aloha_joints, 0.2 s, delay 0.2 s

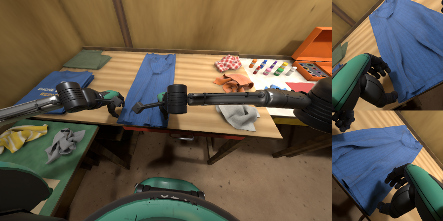R joints 86 27 -94 120 39 -78 79, 422 52 883, 2 1 -100, 94 33 2, 46, tips 15 17 124, 21 77 125, 4 78 125, -12 78 122, -28 80 109. L joints 24 83 -33 138 41 -63 61, 416 256 881, 1 0 -100, -100 1 -1, 45, tips 15 -17 124, 21 -77 125, 4 -77 125, -13 -78 122, -28 -79 109. Torso joints 238. Base. Head 6 46. Camera 135 8 1281, 59 7 -80, 10 -99 -1
[0.416, 1.456, -0.568, 2.414, 0.714, -1.096, 1.068, 0.47, 0.015, -0.017, 0.124, 0.021, -0.077, 0.125, 0.004, -0.077, 0.125, -0.013, -0.078, 0.122, -0.028, -0.079, 0.109, 1.502, 0.468, -1.643, 2.090, 0.678, -1.364, 1.384, 0.48, 0.015, 0.017, 0.124, 0.021, 0.077, 0.125, 0.004, 0.078, 0.125, -0.012, 0.078, 0.122, -0.028, 0.080, 0.109, 0.238, 0.000, 0.000, 0.000, 0.101, 0.799]

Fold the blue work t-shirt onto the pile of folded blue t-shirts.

[0.368, 1.413, -0.611, 2.381, 0.610, -1.065, 1.088, 0.47, 0.015, -0.017, 0.124, 0.021, -0.077, 0.125, 0.004, -0.077, 0.125, -0.013, -0.078, 0.122, -0.028, -0.080, 0.109, 1.447, 0.461, -1.685, 2.069, 0.597, -1.335, 1.406, 0.48, 0.015, 0.016, 0.124, 0.021, 0.077, 0.125, 0.004, 0.078, 0.125, -0.012, 0.078, 0.122, -0.028, 0.080, 0.109, 0.238, 0.000, 0.000, 0.000, 0.101, 0.799]
